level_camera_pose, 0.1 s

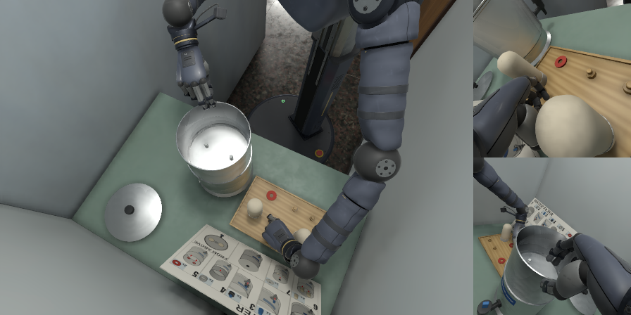R -113 654 414, 23 93 -29, 4 -30 -95, 32, tips 15 23 124, 23 70 126, 6 70 125, -10 40 66, -21 40 59. L 80 968 84, 0 100 0, 56 0 -83, 29, tips 16 -17 107, 16 -77 108, 6 -43 75, -10 -40 66, -22 -39 60. Base. Camera 995, -6 94 34, 100 6 0
R472664354523593471504470405032t500500500i500500500m500500500r500500500l500500500 L520742271500600500556500417029t500500500i500500500m500500500r500500500l500500500 B500500500

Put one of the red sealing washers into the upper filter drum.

Ri500500499l500500499 L520746271500600500556500417029r500500501
